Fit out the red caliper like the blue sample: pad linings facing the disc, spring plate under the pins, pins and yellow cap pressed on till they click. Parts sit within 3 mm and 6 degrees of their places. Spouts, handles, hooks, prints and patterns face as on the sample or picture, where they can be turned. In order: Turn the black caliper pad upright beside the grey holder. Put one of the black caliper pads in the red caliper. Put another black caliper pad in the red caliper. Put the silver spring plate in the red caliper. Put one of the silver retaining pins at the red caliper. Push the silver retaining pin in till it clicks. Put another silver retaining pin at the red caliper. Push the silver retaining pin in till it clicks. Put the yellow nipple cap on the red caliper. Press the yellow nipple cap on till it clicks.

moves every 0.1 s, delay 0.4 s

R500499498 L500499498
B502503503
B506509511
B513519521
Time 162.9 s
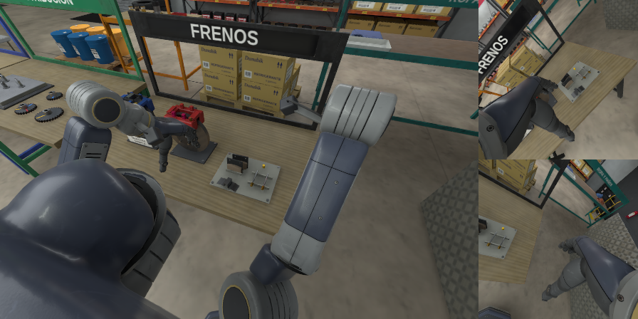C547 R552590326500600500561500579096t515488623i521606624m504606625r487607622l472604602e508593259 L461599343500600500438500421096t515512623i521394624m504394625r487393622l472396602e408605287 E538547

B519529532
B524538541
L498502504 B528544548
B531549554
B533553559
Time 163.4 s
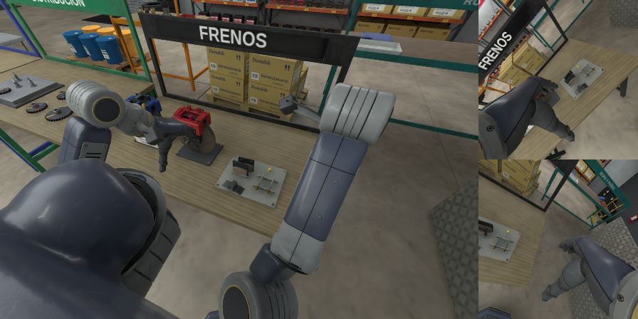C547 R551589327500600500561500579096t515488623i521606624m504606625r487607622l472604602e508593259 L460599344500600500438500421096t515512623i521394624m504394625r487393622l472396602e409605288 E538547

B534556561
B534556561
B533554559
B531551556
B528546550
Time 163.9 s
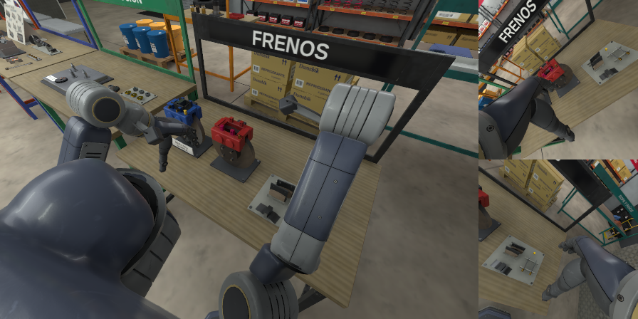C547 R551590326500600500561500579096t515488623i521606624m504606625r487607622l472604602e509593255 L460599344500600500438500421096t515512623i521394624m504394625r487393622l472396602e410605286 E538547

R501499496 B524539543
B520530535
B515521525
B509512514
hold
